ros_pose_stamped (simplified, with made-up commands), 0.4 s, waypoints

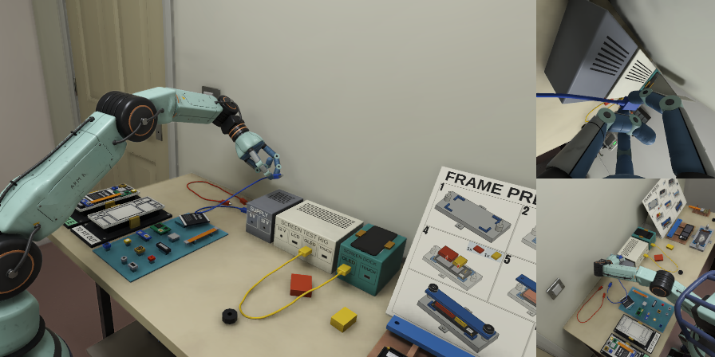R 642 -52 176, 15 -76 -64, 12 -62 77, 23, tips 0 29 102, 15 5 143, -15 5 143. Base. Camera -98 -731 565, 68 64 -37, 70 -71 6
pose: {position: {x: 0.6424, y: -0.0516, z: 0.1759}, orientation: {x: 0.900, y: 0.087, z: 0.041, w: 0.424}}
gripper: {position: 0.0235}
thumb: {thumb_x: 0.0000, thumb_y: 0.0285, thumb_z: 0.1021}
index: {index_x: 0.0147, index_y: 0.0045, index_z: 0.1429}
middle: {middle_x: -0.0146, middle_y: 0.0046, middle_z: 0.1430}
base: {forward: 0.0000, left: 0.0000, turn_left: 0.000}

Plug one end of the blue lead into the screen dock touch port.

pose: {position: {x: 0.6345, y: -0.1577, z: 0.1959}, orientation: {x: 0.898, y: 0.086, z: 0.042, w: 0.429}}
gripper: {position: 0.0092}
thumb: {thumb_x: 0.0000, thumb_y: 0.0286, thumb_z: 0.1020}
index: {index_x: 0.0007, index_y: 0.0032, index_z: 0.1357}
middle: {middle_x: -0.0008, middle_y: 0.0023, middle_z: 0.1359}
base: {forward: -0.0001, left: 0.0001, turn_left: 0.000}
